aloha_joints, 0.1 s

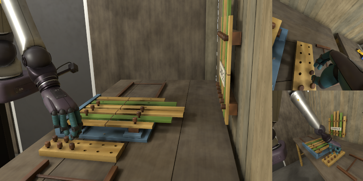R joints 36 33 4 117 1 -6 -5, 474 -241 69, -1 0 -100, 87 -50 -1, 23, tips 15 28 124, 24 66 125, 6 66 125, -10 40 66, -21 39 60. Torso joints 649. Base. Camera 837 -834 362, -25 93 -26, 97 25 -5
[0.623, 0.572, 0.064, 2.041, 0.026, -0.110, -0.083, 0.24, 0.015, 0.028, 0.124, 0.024, 0.066, 0.125, 0.006, 0.066, 0.125, -0.010, 0.040, 0.066, -0.021, 0.039, 0.060, 0.649, 0.000, 0.000, 0.000]

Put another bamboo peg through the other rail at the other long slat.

[0.626, 0.637, 0.062, 2.035, 0.021, -0.172, -0.085, 0.24, 0.015, 0.028, 0.124, 0.024, 0.066, 0.125, 0.007, 0.066, 0.125, -0.010, 0.040, 0.066, -0.021, 0.040, 0.059, 0.649, 0.000, 0.000, 0.000]
